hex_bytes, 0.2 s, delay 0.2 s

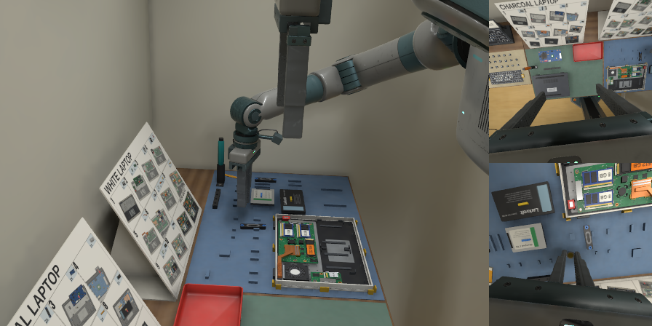R 18 681 1347, -1 100 1, -33 1 -95, 20. L 68 223 715, 0 100 0, 0 0 100, 128. Base. Camera 736, 1 39 92, 100 -3 0

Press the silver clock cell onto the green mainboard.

9E99D78438037F660FDFE8017FC801800800800000800800800
